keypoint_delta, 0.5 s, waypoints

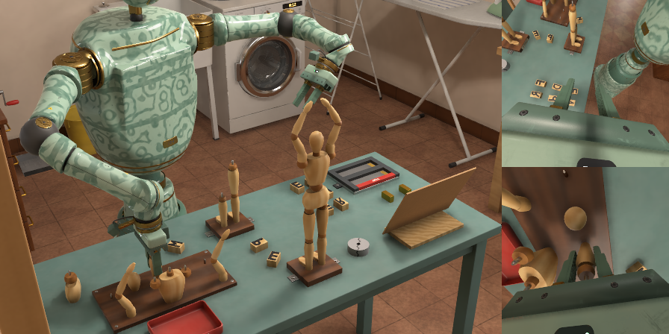R -285 989 1311, 1 100 -1, -49 1 87, 30. L 125 772 1813, -57 71 -40, -54 3 84, 41. Base. Camera 1049, -2 48 88, 100 4 0

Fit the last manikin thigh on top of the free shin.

R502471503493500512507500487 L500500500 B500500500
